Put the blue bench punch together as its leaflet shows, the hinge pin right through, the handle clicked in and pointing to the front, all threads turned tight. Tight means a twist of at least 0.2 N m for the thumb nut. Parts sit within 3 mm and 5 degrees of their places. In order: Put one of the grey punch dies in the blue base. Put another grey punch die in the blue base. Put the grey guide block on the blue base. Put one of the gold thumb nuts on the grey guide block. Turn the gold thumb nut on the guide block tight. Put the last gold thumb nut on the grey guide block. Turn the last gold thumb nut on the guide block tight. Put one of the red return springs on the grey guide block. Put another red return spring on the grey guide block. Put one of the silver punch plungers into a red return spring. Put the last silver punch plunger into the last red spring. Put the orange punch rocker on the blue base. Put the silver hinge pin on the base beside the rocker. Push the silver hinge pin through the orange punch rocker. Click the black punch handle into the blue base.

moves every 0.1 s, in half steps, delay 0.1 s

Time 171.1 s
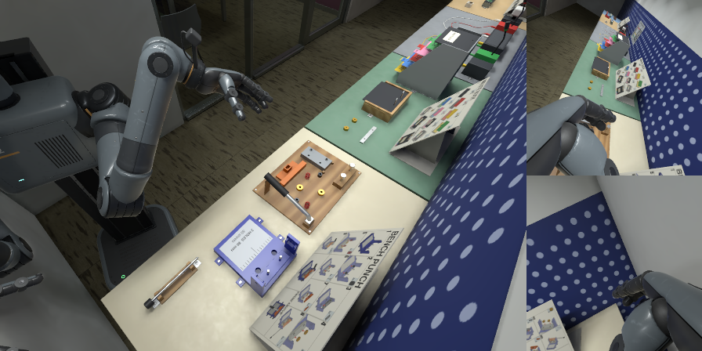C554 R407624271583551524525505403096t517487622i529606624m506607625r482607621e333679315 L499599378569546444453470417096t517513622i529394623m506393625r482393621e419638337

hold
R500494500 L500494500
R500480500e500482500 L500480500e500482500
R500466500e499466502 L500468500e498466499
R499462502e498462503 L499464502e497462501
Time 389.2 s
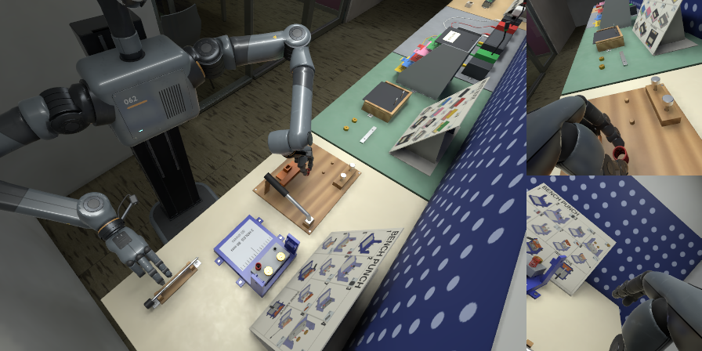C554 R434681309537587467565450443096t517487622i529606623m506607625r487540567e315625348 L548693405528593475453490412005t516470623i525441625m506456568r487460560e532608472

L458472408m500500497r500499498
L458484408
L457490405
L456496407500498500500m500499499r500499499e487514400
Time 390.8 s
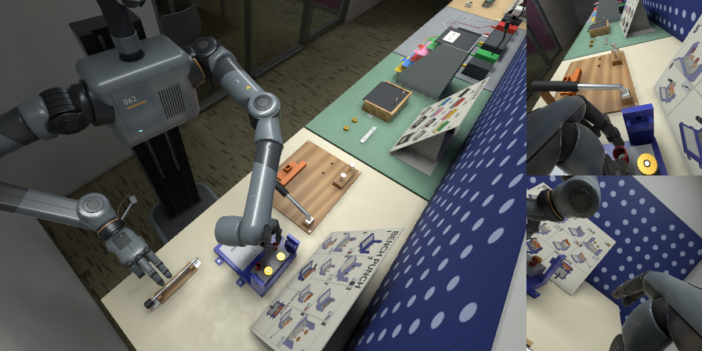C554 R434682309537587467565450442096t517487622i529606623m506607625r487540567e315625348 L516696333529593477456491410005t516470623i525441625m506455564r486457557e506623401

hold
hold
L503504499
L504508501
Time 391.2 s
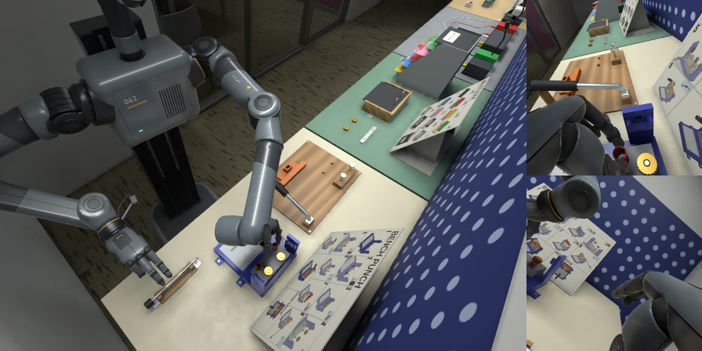C554 R434682309537587467565450443096t517487622i529606623m506607625r487540567e315625348 L516696333529593476456491411005t516470623i525441625m506455564r486457557e506623401

L503510502
L502510504
L502512501
L500510500
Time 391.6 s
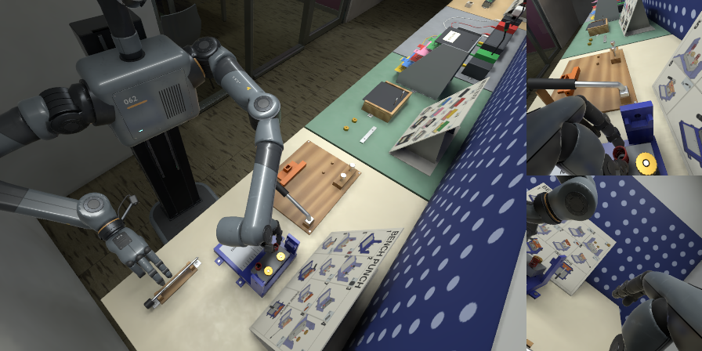C554 R434682309537587467565450443096t517487622i529606623m506607625r487540567e315625348 L517698333529593476456491411005t516470623i525441625m506455564r486457557e506624402

hold
L500502500
hold
hold
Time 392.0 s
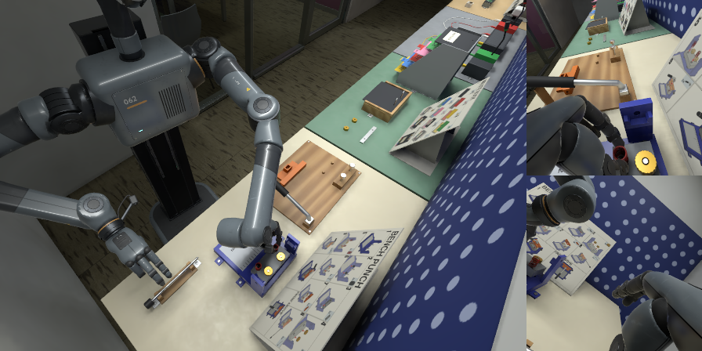C554 R434682309537587467565450443096t517487622i529606623m506607625r487540567e315625348 L517699333529593476456491411005t516470623i525441625m506455564r486457557e506625401

Lt502492498i499507498
Lt501497499i500502499
Lt500501500i500499500
Lt500502500
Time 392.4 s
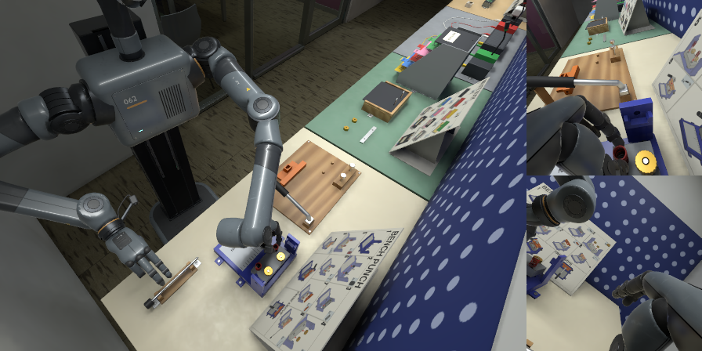C554 R434682309537587467565450443096t517487622i529606623m506607625r487540567e315625348 L517699333529593476456491411006t516470623i525440625m506455564r486457557e506625401

Lt500502500i500499500
Lt500503500i500498500
Lt500505500i500493500m500500502r500501502
Lt501503500m500501505r500501505
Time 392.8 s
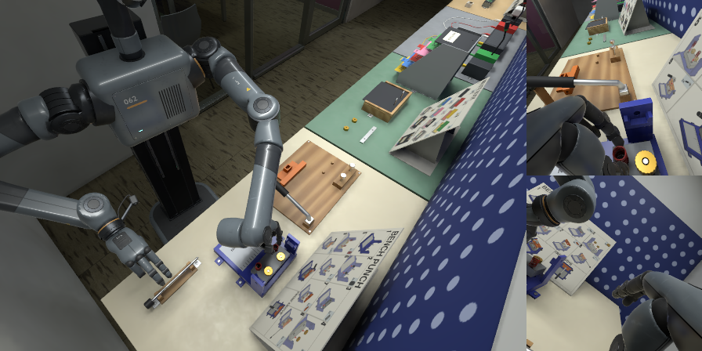C554 R434682309537587467565450443096t517487622i529606623m506607625r487540567e315625348 L517699333529593476456491411010t516473623i525438625m506455564r486457557e506625401

Lm500500506r500501505
Lm500500506r500501506
L499496502i500499500m500500506r500501505
L502478508502502501500r500501504
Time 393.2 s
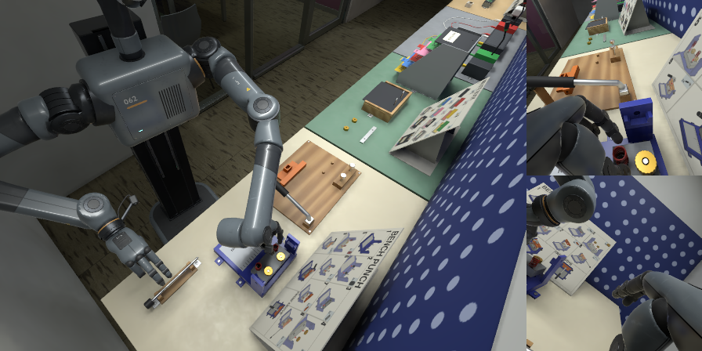C554 R434682309537587467565450443096t517487622i529606623m506607625r487540567e315625348 L517699333529593476456491411015t517476623i525433625m506456570r487459562e506625401

L508460520502506501500
L523460549505512503500m500500501r500500501
L533472577508520505500m500500501r500500501
L544482589509524504500
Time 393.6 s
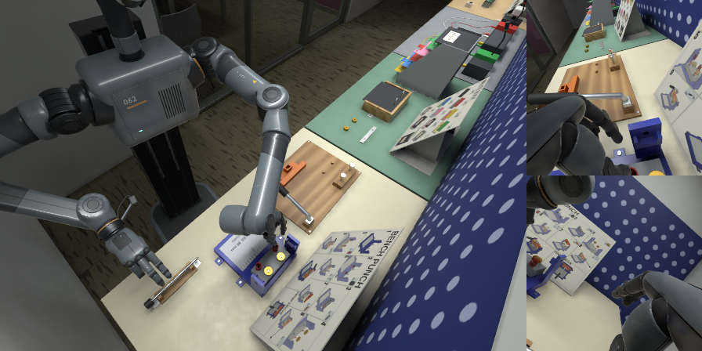C554 R434682309537587467565450442096t517487622i529606623m506607625r487540567e315625348 L519692340526594477450492414015t517476623i525432625m506456574r487460566e512620407

L551486591509524504500
L554488588511524505500
L556490587513524506500
L560492583513526506500
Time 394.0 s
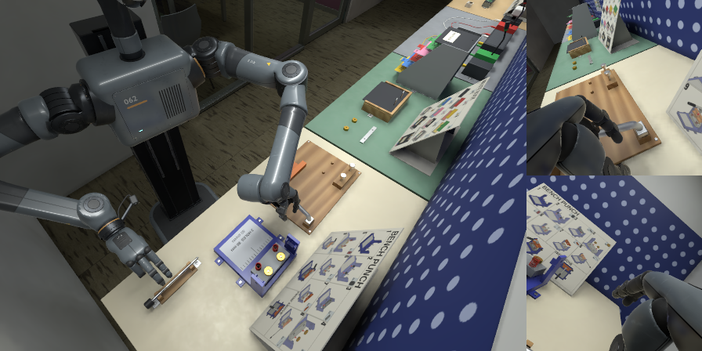C554 R434682309537587467565450443096t517487622i529606623m506607625r487540567e315625348 L530689360519596479435496424015t517476623i525432625m506456575r487460567e526612425

L563494582512526503500
L565496579512526503500
L568496576511526505500
L570496572511524505500
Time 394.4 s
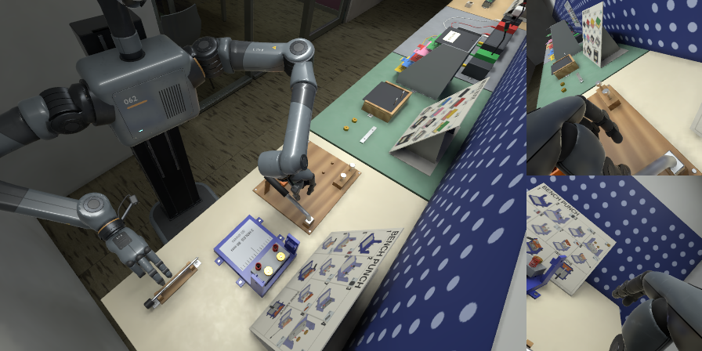C554 R434682309537587467565450443096t517487622i529606623m506607625r487540567e315625348 L543688377512598484421500438015t517476623i525432625m506456575r487460567e532606445

L574496570511524505500
L578498568509526504500
L580498564509526504500
L581500563509526504500
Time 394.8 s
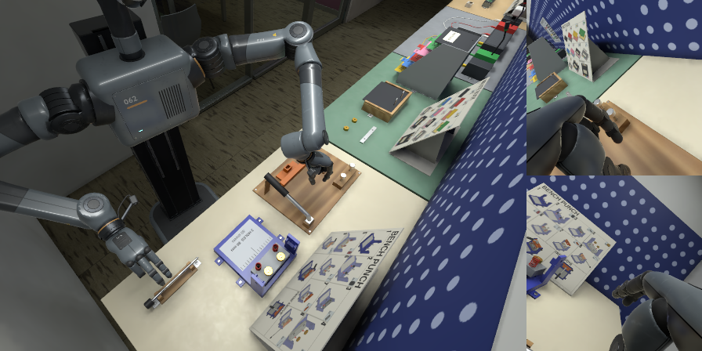C554 R434682309537587467565450443096t517487622i529606623m506607625r487540567e315625348 L559688392506599490411501455015t517476623i525432625m506456575r487460567e532602464

L583502559509524504500
L585504553509524504500
L582504547509524504500
L568508538508518503500
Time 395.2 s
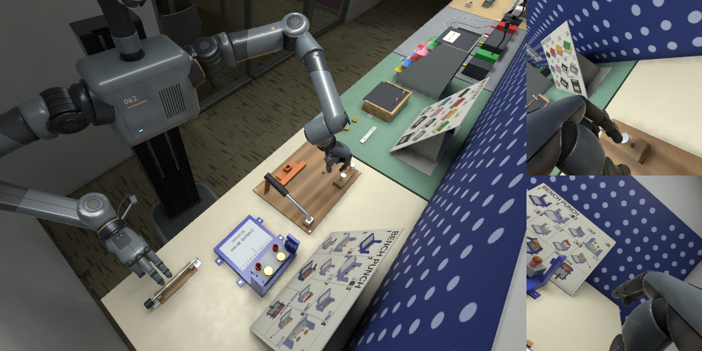C554 R434682309537587467565450443096t517487622i529606623m506607625r487540567e315625348 L577688405501600497404500472015t517476623i525432625m506456575r487460567e530601476

L550510526504512501500
L527508513503508499500
hold
hold
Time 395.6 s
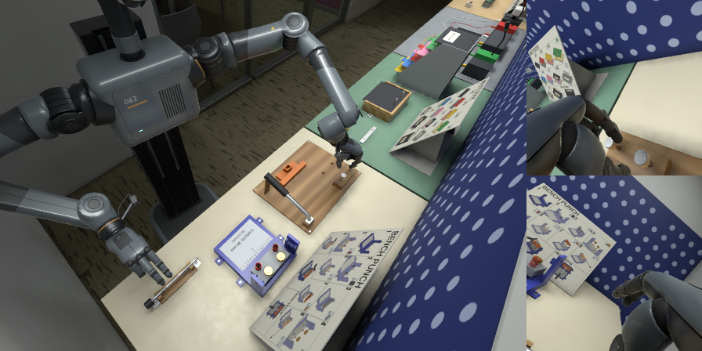C554 R434682309537587467565450443096t517487622i529606623m506607625r487540567e315625348 L586690410500600500402500481015t517476623i525432625m506456575r487460567e529602478

hold
hold
hold
L500516493t500503500i500497500
L502534487
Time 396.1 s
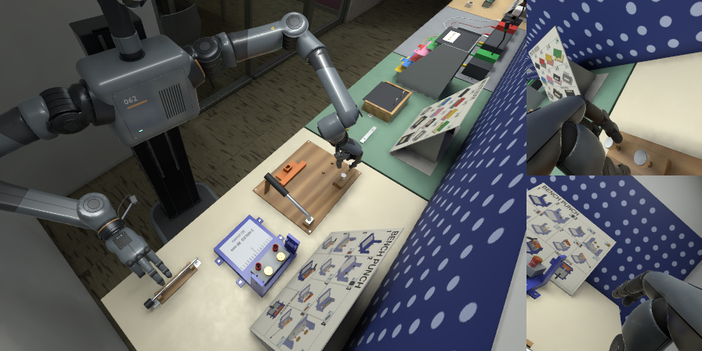C554 R434682309537587467565450443096t517487622i529606623m506607625r487540567e315625348 L586690410500600500402500480015t517476623i525432625m506456575r487460567e529602478

L502540487
L501538491e506508476
L501532496e506510480
L500526500e504508486
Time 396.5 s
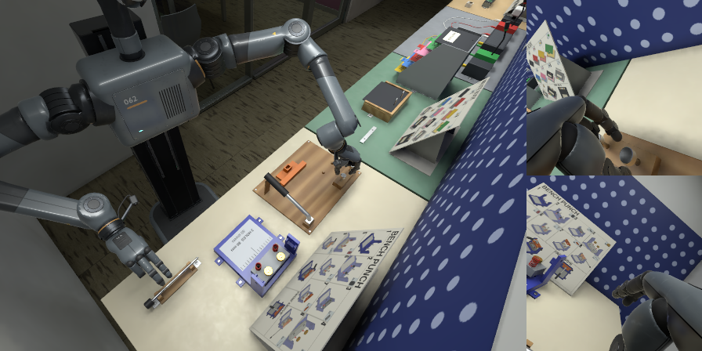C554 R434682309537587467565450443096t517487622i529606623m506607625r487540567e315625348 L586698407500600500402500480020t517479623i526429625m506456575r487460567e531605473

L499516502e503506492
L500504500e501504498
hold
hold
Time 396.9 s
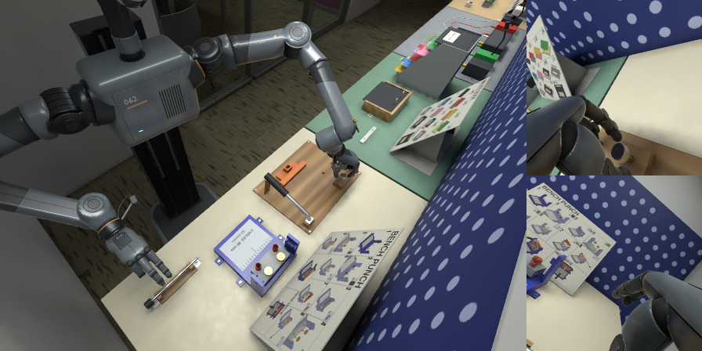C554 R434682309537587467565450443096t517487622i529606623m506607625r487540567e315625348 L586702407500600500402500480020t517479623i526429625m506456575r487460567e532606472

Lt500497500i500503500
Lt500495500i500505500
Lt500495500
Lt500496500i500505500
Lt500496500i500505500
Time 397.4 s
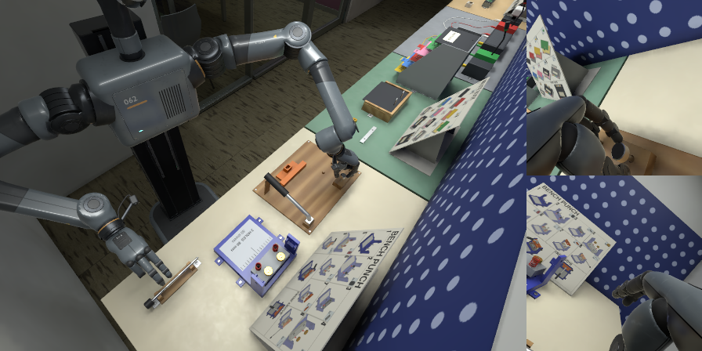C554 R434682309537587467565450443096t517487622i529606623m506607625r487540567e315625348 L586702407500600500402500480014t517475623i525433625m506456575r487460567e532606472

Li500505500
Lt500497500i500505500
Lt500498499i500503499
Lt501493498i500507497m500500498r500500498
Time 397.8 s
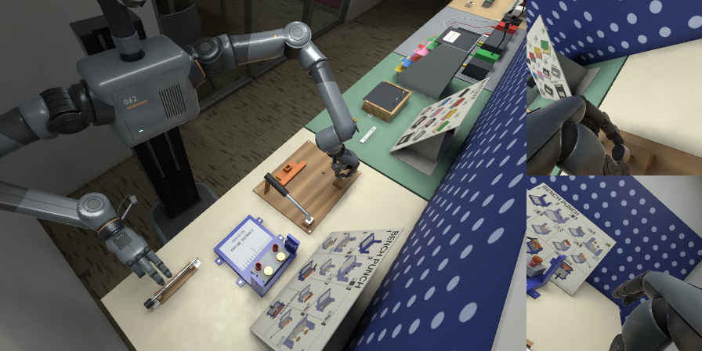C554 R434682309537587467565450443096t517487622i529606623m506607625r487540567e315625348 L586701407500600500402500480009t517472624i525437625m506456575r487460567e532606472

Lt501489497i499511496m500500497r500500497
L500496500t501488497i499511496
L500480500m500500497r500500497
L500462500t502488497m500500497r500500497
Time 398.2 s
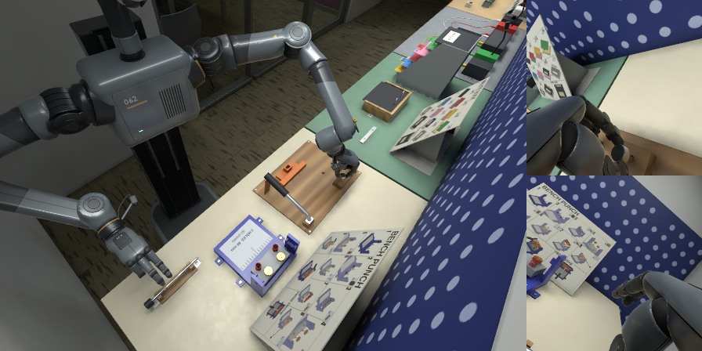C554 R434682309537587467565450443096t517487622i529606623m506607625r487540567e315625348 L586701407500600500402500480007t516471623i525439624m506456572r487460564e532606472

L495450497t503489497m500500497r500500497
L486444493i499511496m500500497r500500497
L459446478
L430454461m500500497r500499497
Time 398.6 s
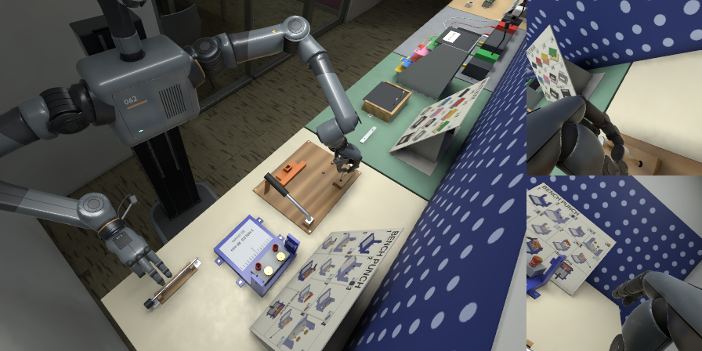C554 R434682309537587467565450443096t517487622i529606623m506607625r487540567e315625348 L585692406500600500402500480007t516471623i525439624m506456569r487460561e530602475

L414464448
L410474441m500500497r500499498
L411480435e507492452
L412486433
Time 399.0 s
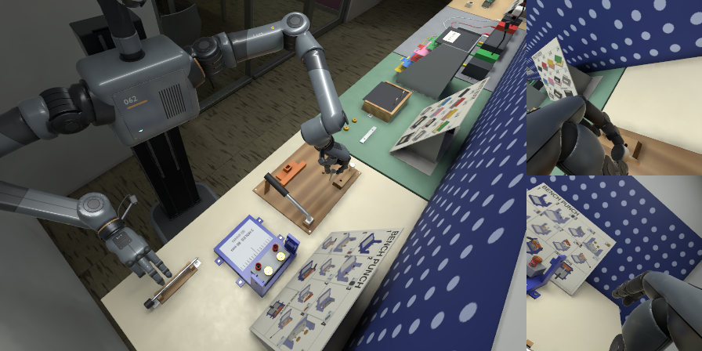C554 R434682309537587467565450443096t517487622i529606623m506607625r487540567e315625348 L568683396500600500402500480007t516471623i525439624m506456566r487459558e530600473

L416488431m500499499r500499499
L417490429
L418492425
L421494424
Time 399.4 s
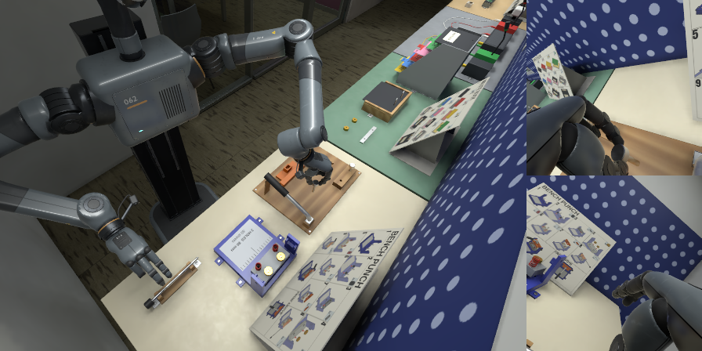C554 R434682309537587467565450443096t517487622i529606623m506607625r487540567e315625348 L550681381500600500402500480007t516471623i525439624m506455564r487458557e532600459

L423494423
L426496420e484508411
L428498417e476508405
L429498415e469510405
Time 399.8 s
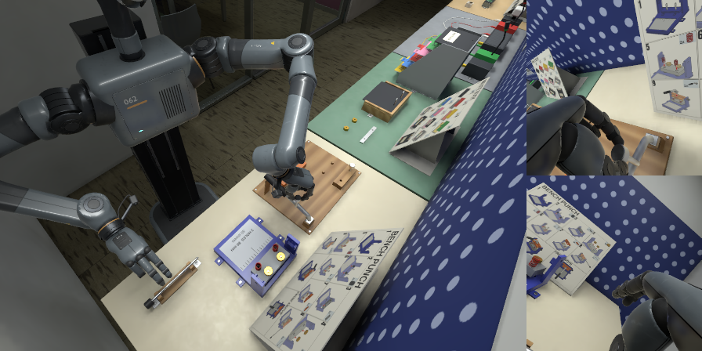C554 R434682309537587467565450443096t517487622i529606623m506607625r487540567e315625348 L534680365500600500402500480008t516471623i525439624m506455564r486458556e530602440

L432500415499500502500
L436500412
L439502410
L442502409
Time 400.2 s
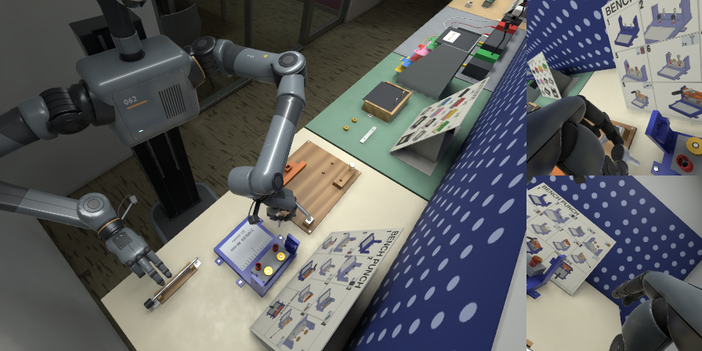C554 R434682309537587467565450442096t517487622i529606623m506607625r487540567e315625348 L521680348499600500402500480008t516471623i525439624m506455564r486458556e522605420

L445506409
L451508410
L461510424
L475512443
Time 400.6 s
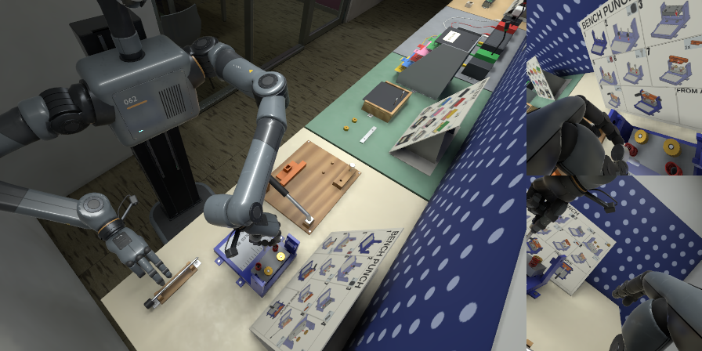C554 R434682309537587467565450442096t517487622i529606623m506607625r487540567e315625348 L507681326499600501402499480008t516471623i525439624m506455564r486458556e508609403

L491508470
hold
L502500501
hold
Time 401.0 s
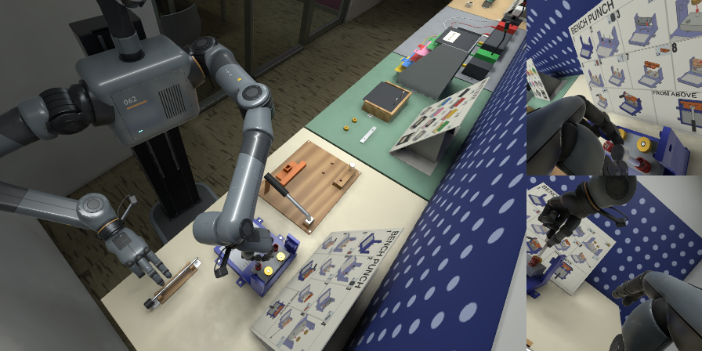C554 R434682309537587467565450442096t517487622i529606623m506607625r487540567e315625348 L504683318499600501402499480008t516471623i525439624m506455564r486458556e500612397

L502500501
L504504501
L506510499502500501500
L504516501t504489497
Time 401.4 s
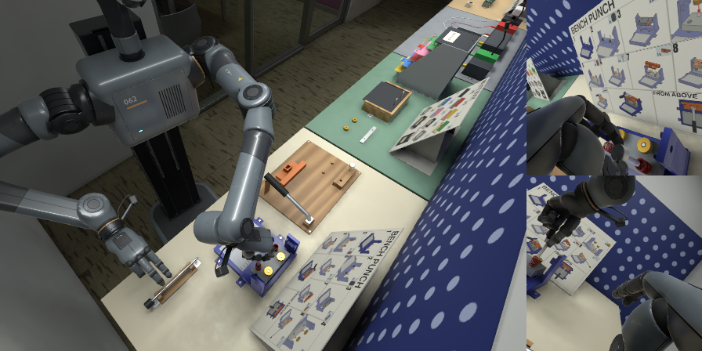C554 R434682309537587467565450443096t517487622i529606623m506607625r487540567e315625348 L504683318499600500402499480008t516471623i525439624m506455564r486458556e501612397

L502520501
L500522500
L500522500
L500522500
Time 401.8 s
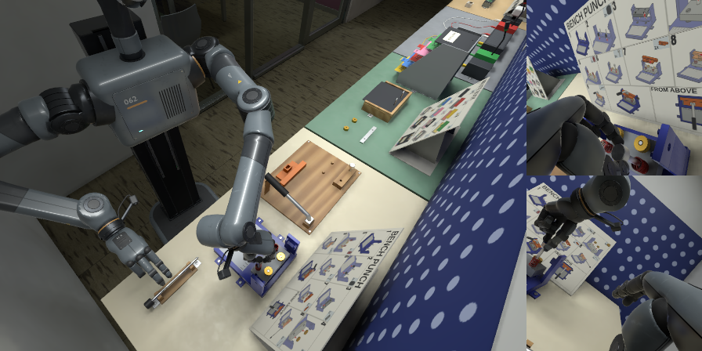C554 R434682309537587467565450443096t517487622i529606623m506607625r487540567e315625348 L505687318499600501402499480008t517471623i525439624m506455564r486458556e500615396

L500520500
L500520500
L500522500
L500522500
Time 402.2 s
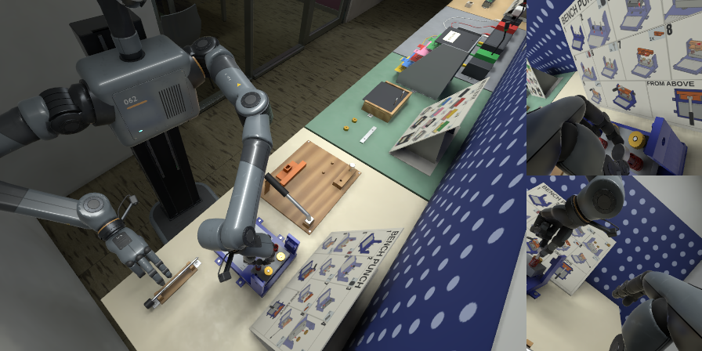C554 R434682309537587467565450443096t517487622i529606623m506607625r487540567e315625348 L505692318499600501402499480008t518471623i525439624m506455564r486458556e499617396

L502520501
L502512501
Lt501489497
hold
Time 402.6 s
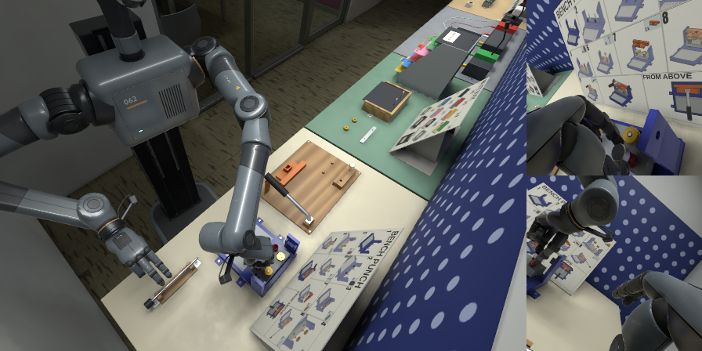C554 R434682309537587467565450443096t517487622i529606623m506607625r487540567e315625348 L505696318499600501402499480008t518471623i525439624m506455564r486458556e498619395

hold
Lt501494499i499506498
Lt501500500i500500501
Lt501501500i500499500
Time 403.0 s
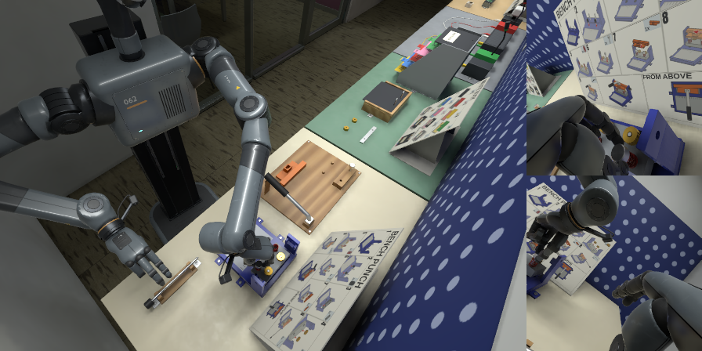C554 R434682309537587467565450443096t517487622i529606623m506607625r487540567e315625348 L505696318499600501402499480008t516471623i525439624m506455564r486458556e498619395

Lt501502500i500498500
Lt500502500i500498499
Lt500502500i500497500
Lt500503500i500497500
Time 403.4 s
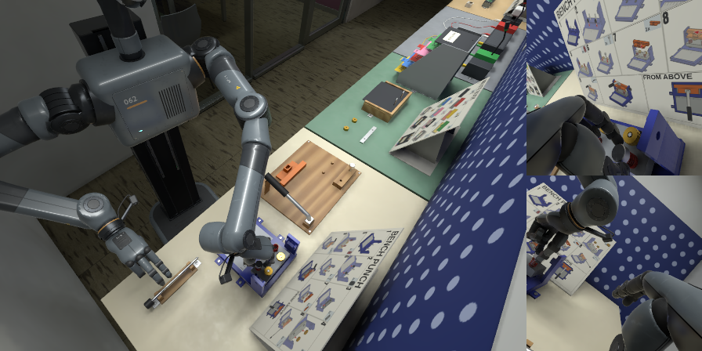C554 R434682309537587467565450443096t517487622i529606623m506607625r487540567e315625348 L505696318499600501402499480012t517474623i525437625m506455564r486458556e498619395

hold
Li500497500m500501504r500501503
Li500497500m500501507r500501505
L502486501m500502507r500500506
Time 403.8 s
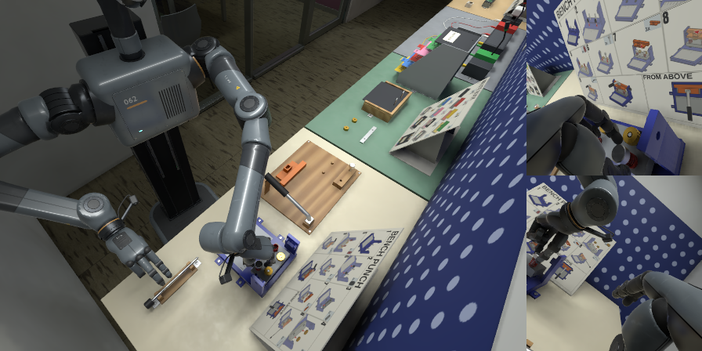C554 R434682309537587467565450443096t517487622i529606623m506607625r487540567e315625348 L505696318499600501402499480015t517476623i525434625m506455564r486458556e498619395

L502460504m500500506r500501506
L517442518502502501500i500499500m500500504r500501505
L537440541502504501500m500499503
L556450561503506499500m500500502r500500502
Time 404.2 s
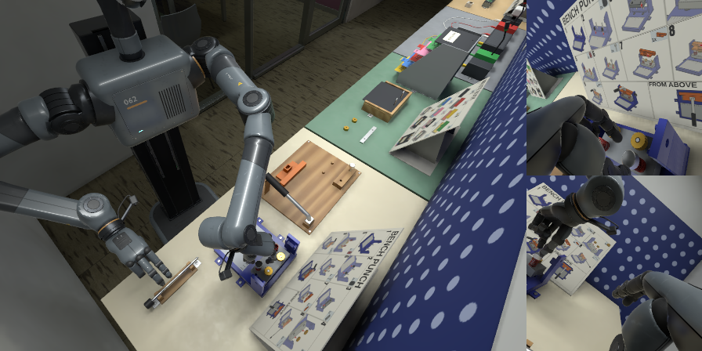C554 R434682309537587467565450442096t517487622i529606623m506607625r487540567e315625348 L506689320499600501402499481016t517476623i526431625m506456573r487459565e502615397

L567464573503506499500r500500501
L572476576504506501500
L570484575506508499500
L569490577506508499500
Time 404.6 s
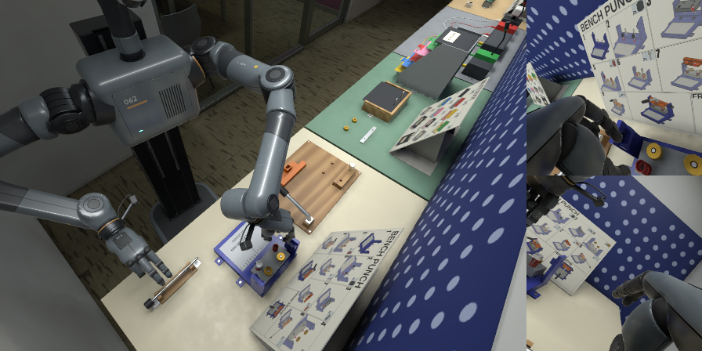C554 R434682309537587467565450443096t517487622i529606623m506607625r487540567e315625348 L517681332499600502401500485017t517477623i526430625m506456575r487460566e517607412

L569494577506508499500
L571498578506506499500
L571500578504506501500
L574500577504508501500
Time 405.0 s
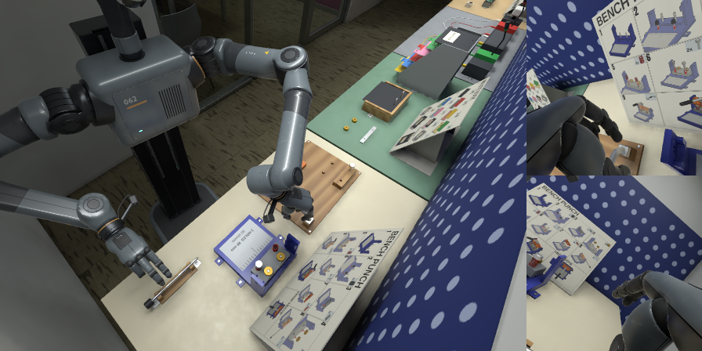C554 R434682309537587467565450443096t517487622i529606623m506607625r487540567e315625348 L534679351501600506400501491017t517477623i526430625m506456575r487460566e526602429

L571502578504508498500
L569504577504506498500
L569504577504506498500
L571506578504508501500
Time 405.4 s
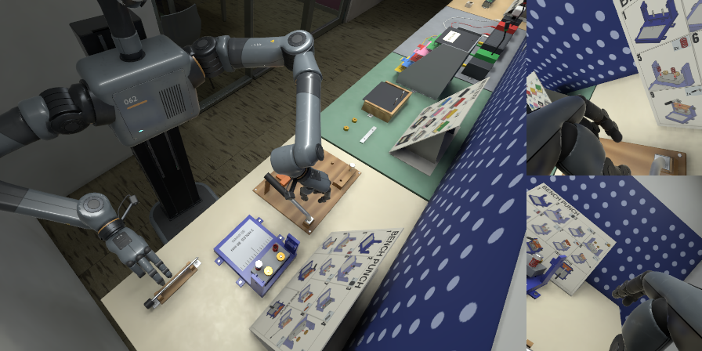C554 R434682309537587467565450443096t517487622i529606623m506607625r487540567e315625348 L550679368502600508400502497017t517477623i526430625m506456575r487460566e531600446

L571508578504508501500
L572510576504508498500
L570510575504508498500
L569510577503506499500
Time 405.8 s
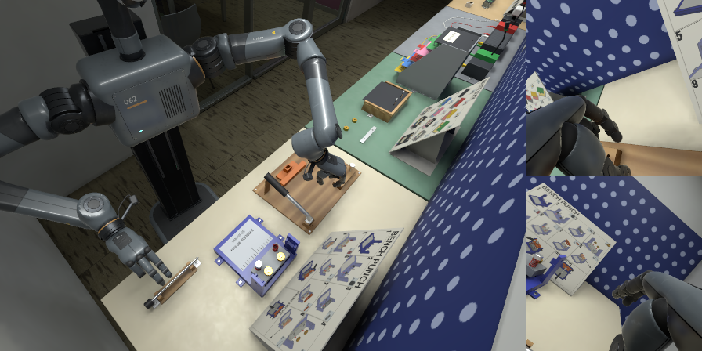C554 R434682309537587467565450443096t517487622i529606623m506607625r487540567e315625348 L565681385503599511400503503017t517477623i526430625m506456575r487460566e532599463

L569512577503506499500
L569514577504508498500
L571514578504508498500
L569516577503506499500
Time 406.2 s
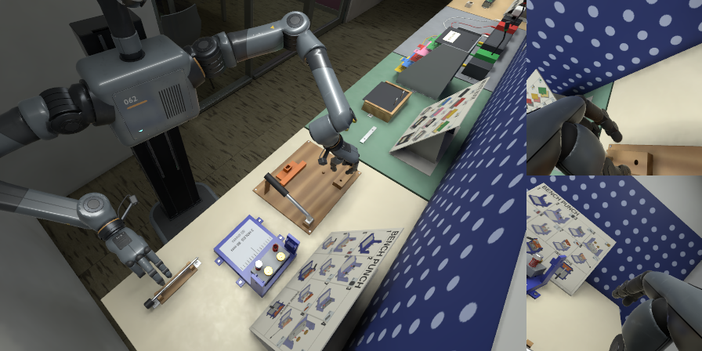C554 R434682309537587467565450443096t517487622i529606623m506607625r487540567e315625348 L580684401504599514400503509017t517477623i526430625m506456575r487460566e530599475

L569518574503506499500
L560518566501506498500
L545520551501506498500
L530516531501504498500
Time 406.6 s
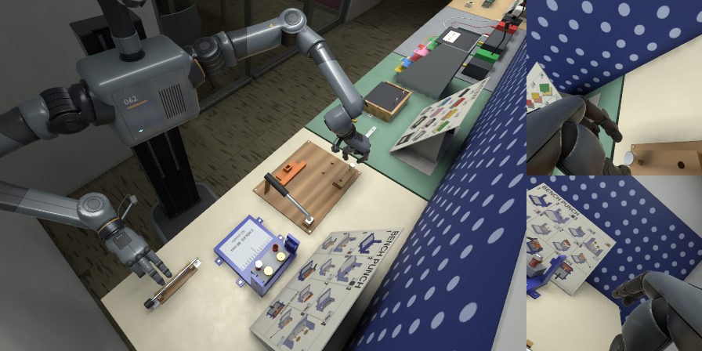C554 R434682309537587467565450443096t517487622i529606623m506607625r487540567e315625348 L595688417505599515401503514017t517477623i526430625m506456575r487460566e528600482

L511506512
L502500501
hold
hold
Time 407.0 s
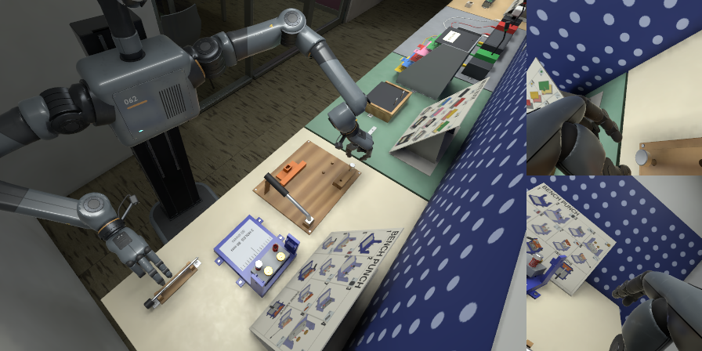C554 R434682309537587467565450443096t517487622i529606623m506607625r487540567e315625348 L598690421506599516401504515017t517477623i526430625m506456575r487460566e527601484

L499518497t500502500i500498500
L499536494
L499542494i500499500e510510478
L501536496e509508479
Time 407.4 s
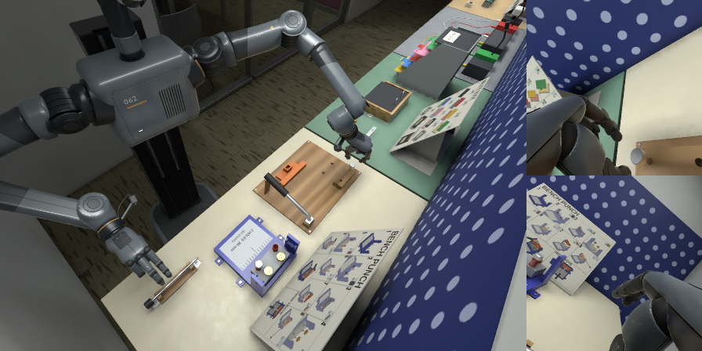C554 R434681309537587467565450443096t517487622i529606623m506607625r487540567e315625348 L598693421506599516401504515019t517478623i526429625m506456575r487460566e528603482

L499532497
L500528500
L500516500
hold
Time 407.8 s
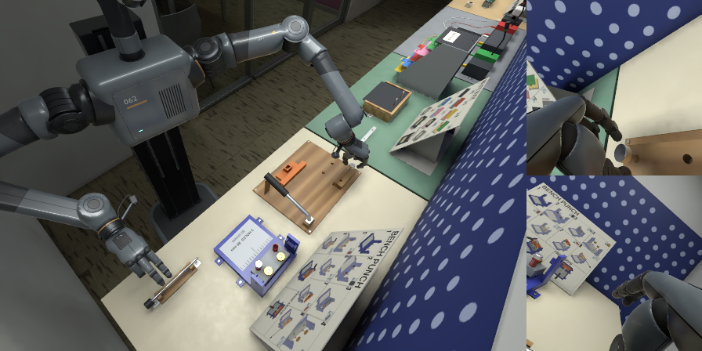C554 R434682309537587467565450443096t517487622i529606623m506607625r487540567e315625348 L598701420506599516401504515019t517478623i526429625m506456575r487460566e530605478

hold
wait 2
Lt500498500i500502500
Lt500496500i500504500
hold
